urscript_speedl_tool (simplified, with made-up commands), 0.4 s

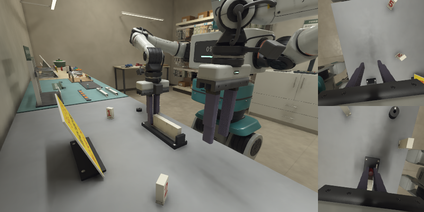R -21 265 602, 0 100 -1, 81 0 58, 16. L 145 184 337, 0 100 -1, -81 0 -58, 51. Base. Camera 303, 1 32 95, 100 -2 0

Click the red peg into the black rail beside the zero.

right: speedl(in_tool([0.000, 0.000, 0.004, 0.00, 0.00, 0.00]), a=5)
right: rq_move(255)
left: speedl(in_tool([0.000, 0.000, 0.000, 0.00, 0.00, 0.00]), a=5)
left: rq_move(154)
set_base([0.000, 0.000, 0.000])
